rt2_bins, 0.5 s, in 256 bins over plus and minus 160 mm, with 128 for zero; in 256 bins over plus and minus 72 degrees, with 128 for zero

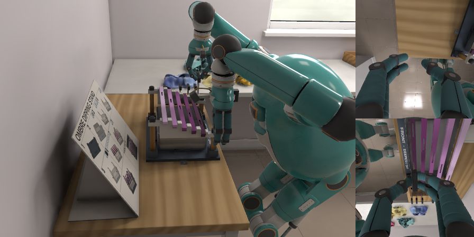R 390 -36 264, 0 -16 -99, 100 1 0, 6, tips 0 -12 145, 12 11 146, -12 11 147. L 388 367 229, 0 0 -100, 1 -100 0, 27, tips 0 23 146, 12 -22 147, -12 -21 146. Base. Camera 562 1111 648, -8 -89 -44, -100 7 3

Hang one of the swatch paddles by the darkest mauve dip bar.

0 127 180 104 124 128 128 255 128 128 128 128 128 128 128 128 128 128 128 128 128 128 128 200 128 128 128 128 128 128 128 128 128 128 128 128
